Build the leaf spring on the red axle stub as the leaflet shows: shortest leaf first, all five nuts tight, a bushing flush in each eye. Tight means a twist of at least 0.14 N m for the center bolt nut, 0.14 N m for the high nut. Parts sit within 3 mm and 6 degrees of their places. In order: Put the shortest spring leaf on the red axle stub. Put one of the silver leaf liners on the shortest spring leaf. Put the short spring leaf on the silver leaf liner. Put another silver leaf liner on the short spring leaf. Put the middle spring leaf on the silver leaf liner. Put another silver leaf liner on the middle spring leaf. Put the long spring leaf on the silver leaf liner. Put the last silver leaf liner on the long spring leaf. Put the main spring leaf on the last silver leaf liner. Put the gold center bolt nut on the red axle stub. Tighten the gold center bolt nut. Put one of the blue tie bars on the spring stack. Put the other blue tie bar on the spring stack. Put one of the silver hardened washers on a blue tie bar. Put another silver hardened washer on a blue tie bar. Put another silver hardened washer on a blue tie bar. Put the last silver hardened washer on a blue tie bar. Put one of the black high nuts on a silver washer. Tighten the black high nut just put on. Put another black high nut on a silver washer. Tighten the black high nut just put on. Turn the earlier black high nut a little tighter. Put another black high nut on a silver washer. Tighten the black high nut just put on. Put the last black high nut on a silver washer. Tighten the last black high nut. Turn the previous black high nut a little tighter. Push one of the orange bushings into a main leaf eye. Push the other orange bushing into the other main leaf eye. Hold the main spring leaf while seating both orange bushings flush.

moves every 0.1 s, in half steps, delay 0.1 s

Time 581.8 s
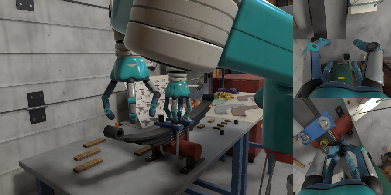C510 R524550435500600500459500409014t500486623i514500623m500513623r485500623e572501489 L489531374500600500600500510077t500545623i545500623m500455623r455500623e507490305

R500492500i477497485m501477485r522497487
R500490500i477497485m501477485r522497487
Ri477497485m501477485r522497487
Ri477497485m501477485r522497487
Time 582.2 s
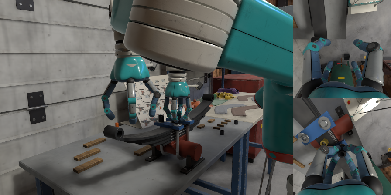C510 R524550435500600500459500409014t500486623i514500623m500513623r485500623e572501489 L489531374500600500600500510077t500545623i545500623m500455623r455500623e507490305

Ri477497485m501477485r522497487
Ri477497485m501477485r522497487
Ri477497485m501477485r522497487
Ri477497485m501477485r522497487
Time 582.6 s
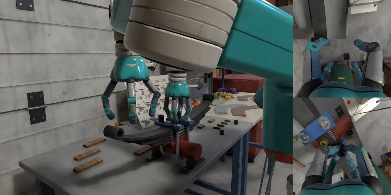C510 R524550435500600500459500409014t500486623i514500623m500513623r485500623e572501489 L489531374500600500600500510077t500545623i545500623m500455623r455500623e507490305

R502498499t500517489i477497485m501477485r522497487
Ri477497485m501477485r522497487
Ri477497485m501477485r522497487
R502496499i477497486m501477485r522497487
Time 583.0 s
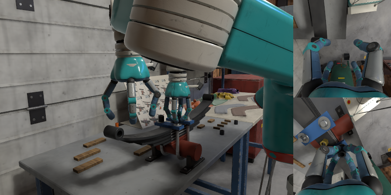C510 R524551435500600500459500409013t500486622i513500623m500513623r485500623e572501489 L489531374500600500600500510077t500545623i545500623m500455623r455500623e507490305

Rt500512494i483498491m501483491r516498492
R500492500500494500500t500504498i495499498m500495498r505499498
R500490500500484500500t500499500i501500500m500501500r499500500
R500490500500466500500t500498500i502500500m500502500r498500500
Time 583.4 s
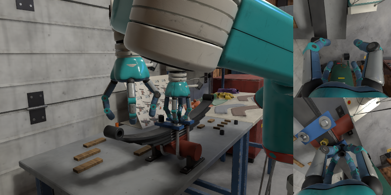C510 R524550435500600500462500407015t500485623i515500623m500514624r485500623e572501489 L489531374500600500600500510077t500545623i545500623m500455623r455500623e507490305

R500492500500446500500t500497499i503500499m500503499r497500499
R501496502500420500500t500496499i504500499m500504499r496500499
R503498500500398500500t500495500i505500500m500506499r495500500
R503498500500388500500t500497501
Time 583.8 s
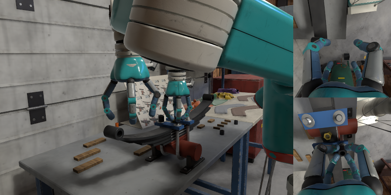C510 R524550435500600500511500401024t500481622i518500623m500518623r481500622e572500489 L489531374500600500600500510077t500545623i545500623m500455623r455500623e507490305

R502498499500386503500
R502498499500386503500m500501500
R502496499500386500500
R502496499500386500500t500499500
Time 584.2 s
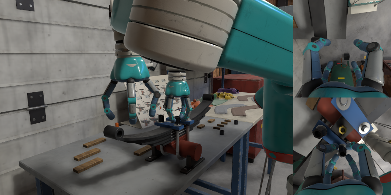C510 R524550435500600500583500444030t500479623i521500623m500522623r479500623e572500490 L489531374500600500600500510077t500545623i545500623m500455623r455500623e507490305

R502496499501386502500
R502498499500386503500
R502498499498386501500
R501498502500386500500
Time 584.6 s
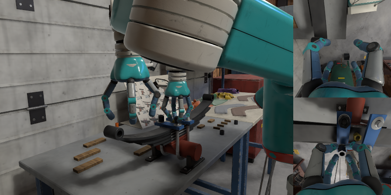C510 R524550435500600500593500537031t500478623i521500623m500522623r479500623e572500490 L489531374500600500600500510077t500545623i545500623m500455623r455500623e507490305

R500496500501386502500e501508502
R502496499500386500500
R502498499500388500500
R502496499500388503500
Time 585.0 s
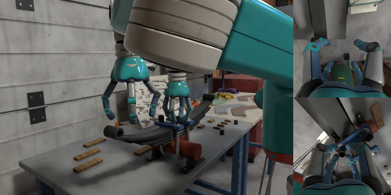C510 R524550435501600500541499591031t500478623i521500623m500522623r479500623e572501489 L489531374500600500600500509077t500545623i545500623m500455623r455500623e507490306

R502496499498386501500
R503498500500386500500
R502498499501386502500
R502496499501386502500
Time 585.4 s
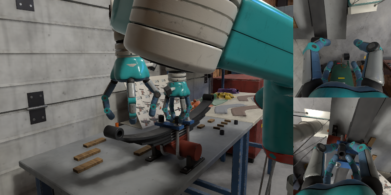C510 R524550435500600500458500591031t500478623i521500623m500522623r479500623e572501490 L489531374500600500600500510077t500545623i545500623m500455623r455500623e507490306

R502496499500386500500
R502498499500386500500
R500498500498386501500
R502496499498386501500
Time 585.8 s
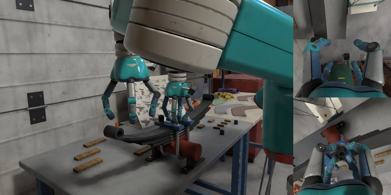C510 R524551435500600501403500526031t500478623i521500623m500522623r479500623e572501489 L489531374500600500600500510077t500545623i545500623m500455623r455500623e507490306

R502496499500386500500
R502498499501386502500
R502498499500398500500
R501496502500438500500
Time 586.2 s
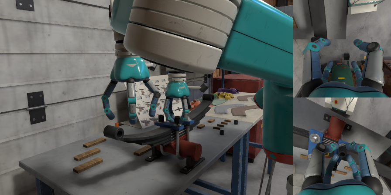C510 R524551435500600500417500444031t500478623i521500623m500522623r479500623e572501489 L489531374500600500600500510077t500545623i545500623m500455623r455500623e507490306

hold
R502496499
hold
hold
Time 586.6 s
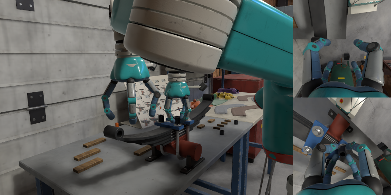C510 R524551435500600500428500430031t500478623i521500623m500522623r479500623e572501490 L489531374500600500600500510077t500545623i545500623m500455623r455500623e507490306

Rt500501500i499500500
R502496499500502500500t500505500i495500500m500496500r504500500
R502496499500506500500
R502496499500514500500t500505500i495500500r504500500
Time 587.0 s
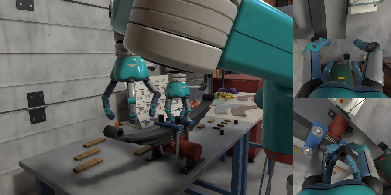C510 R524551435500600500427500431026t500481623i519500623m500521623r480500623e572501490 L489531374500600500600500510077t500545623i545500623m500455623r455500623e507490306

R502496499500528500500t500505500i495500500m500496500r504500500
R502498499500564500500t500505500i494500500m500496500r504500500e500504500
R502498499500598500500t500501500i499500500r505500501
R500498500500614500500t500500499i500500499m500501500r505500500
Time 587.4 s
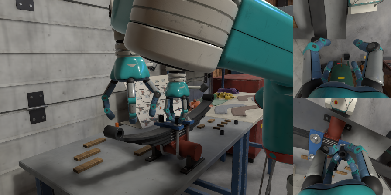C510 R524551435500600500404500473019t500485624i516500624m500517623r485500623e572501490 L489531374500600500600500510077t500545623i545500623m500455623r455500623e507490305

R500498500500616500500m500501500r503500500
R502496499500616500500t500509496i487500494m500491496r508500495
R502496499500616500500t500516493i478500489m500482491r516500490e499506498
R500496500499618498500t500520490i473500484m500477486r523500484
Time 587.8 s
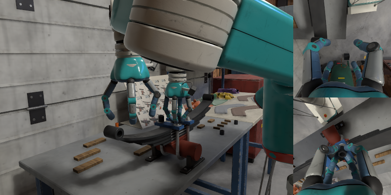C510 R524551435500600500412500547017t500485623i515500623m500515622r486500623e572501490 L489531374500600500600500510077t500545623i545500623m500455623r455500623e507490305

R500496500499616498500t500518490
R500496500502616499500m500479488r523500485
R500494500502616499500
R500494500500616500500
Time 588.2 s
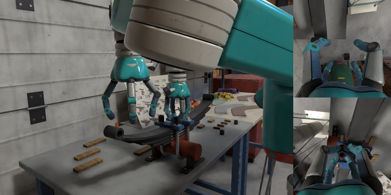C510 R524551435500600500482500598014t500486623i514500623m500514622r487500623e572502489 L489531374500600500600500509077t500545623i545500623m500455623r455500623e507490305

R500496500500616500500
R500496500502616499500
R500494500502618499500
R501496502500618500500
